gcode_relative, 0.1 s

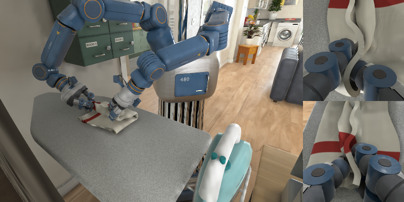R 320 -498 935, 33 73 -60, 77 -58 -28, 0, tips 0 -10 117, 18 7 119, -16 8 120. L 410 -377 942, -21 -58 -79, -80 56 -20, 0, tips 0 0 113, 22 -7 119, -15 -34 117. Camera 958 -319 1254, -88 11 -46, 15 99 -4

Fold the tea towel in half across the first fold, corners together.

T1 G91 G1 X3.2 Y7.5 Z-1.0
T2 G91 G1 X1.8 Y2.2 Z-0.1
